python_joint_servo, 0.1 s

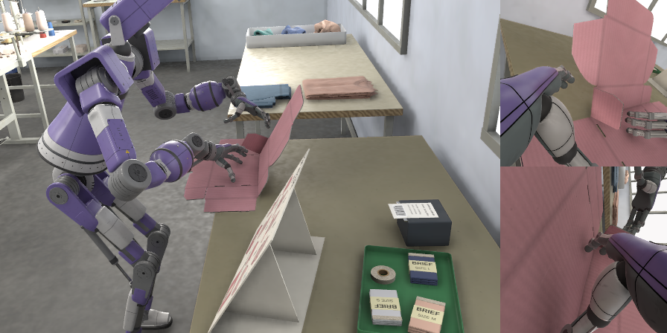R joints 54 44 -65 123 3 -41 -16, 462 -33 817, 76 -5 -64, 9 100 3, 96, tips 22 -34 107, 31 119 113, 4 131 108, -13 131 104. L joints 32 35 9 97 92 -75 4, 462 220 887, -18 -81 -55, -97 23 -1, 96, tips 15 36 106, 21 -130 107, 4 -130 108, -13 -131 105. Torso joints 414. Base. Camera 628 -1618 1579, -8 90 -43, 100 6 -5
right.servo_j([0.937, 0.760, -1.141, 2.141, 0.055, -0.722, -0.285])
right.gripper.move(0.096)
right.move_thumb(0.022, -0.034, 0.107)
right.move_index(0.031, 0.119, 0.113)
right.move_middle(0.004, 0.131, 0.108)
right.move_ring(-0.013, 0.131, 0.104)
left.servo_j([0.556, 0.608, 0.166, 1.695, 1.611, -1.313, 0.062])
left.gripper.move(0.096)
left.move_thumb(0.015, 0.036, 0.106)
left.move_index(0.021, -0.130, 0.107)
left.move_middle(0.004, -0.130, 0.108)
left.move_ring(-0.013, -0.131, 0.105)
torso.move(0.414)
base.move(0.000, 0.000, 0.000)

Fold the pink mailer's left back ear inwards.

right.servo_j([0.915, 0.858, -1.126, 2.238, 0.064, -0.745, -0.280])
right.move_thumb(0.016, -0.036, 0.106)
right.move_index(0.033, 0.115, 0.114)
left.servo_j([0.584, 0.667, 0.135, 1.748, 1.600, -1.374, 0.040])
left.move_middle(0.004, -0.131, 0.108)
left.move_ring(-0.012, -0.130, 0.104)
